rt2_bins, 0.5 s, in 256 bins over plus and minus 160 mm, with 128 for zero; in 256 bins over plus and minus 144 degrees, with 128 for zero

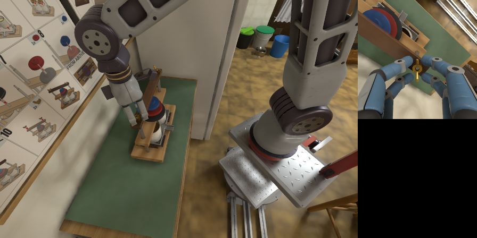R 692 -248 295, -4 1 -100, 1 100 1, 14, tips 18 -15 146, 18 15 147, -18 15 147, -18 -15 146. Base. Camera 742 97 688, -31 -53 -79, -86 51 0

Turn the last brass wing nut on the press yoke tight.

0 129 128 129 128 126 85 227 128 128 128 128 128 128 128 128 128 128 128 128 128 128 128
